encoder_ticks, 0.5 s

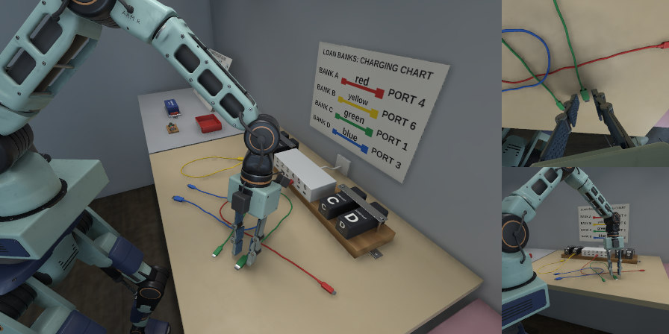R joints -20 45 -23 95 6 51 123, 521 -27 889, -14 -20 -97, 82 -57 0, 32. Torso joints 380. Base. Camera 573 -384 1368, -7 82 -56, 100 7 -3
1821,2563,1783,3126,2119,2632,3443,32,380,0,0,2048

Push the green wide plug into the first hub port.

1826,2586,1788,3125,2126,2611,3441,32,380,0,0,2048
